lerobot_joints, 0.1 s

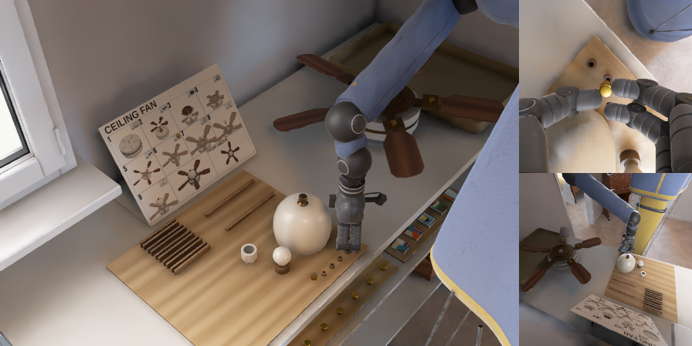R joints 77 15 -118 112 -65 -23 40, 509 32 851, 0 1 -100, -81 58 0, 5, tips 0 -16 158, 15 15 161, -15 9 159. Torso joints 916. Base. Camera -250 747 1996, 64 -39 -66, -55 -84 -3
{"j1.pos": 77.3, "j2.pos": 14.9, "j3.pos": -117.5, "j4.pos": 111.7, "j5.pos": -64.9, "j6.pos": -23.0, "j7.pos": 40.3, "grip.pos": 3, "thumb_x.pos": 0.0, "thumb_y.pos": -15.6, "thumb_z.pos": 158.4, "index_x.pos": 15.2, "index_y.pos": 15.0, "index_z.pos": 160.5, "middle_x.pos": -15.2, "middle_y.pos": 9.1, "middle_z.pos": 159.1, "t1.pos": 915.7, "forward.pos": 0.0, "left.pos": 0.0, "turn_left.pos": 0.0}

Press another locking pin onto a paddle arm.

{"j1.pos": 81.0, "j2.pos": 18.0, "j3.pos": -115.5, "j4.pos": 113.8, "j5.pos": -66.7, "j6.pos": -18.9, "j7.pos": 42.9, "grip.pos": 0, "thumb_x.pos": 0.0, "thumb_y.pos": -12.6, "thumb_z.pos": 157.4, "index_x.pos": 15.2, "index_y.pos": 11.5, "index_z.pos": 158.9, "middle_x.pos": -15.2, "middle_y.pos": 9.8, "middle_z.pos": 158.9, "t1.pos": 916.0, "forward.pos": 0.0, "left.pos": 0.0, "turn_left.pos": 0.0}
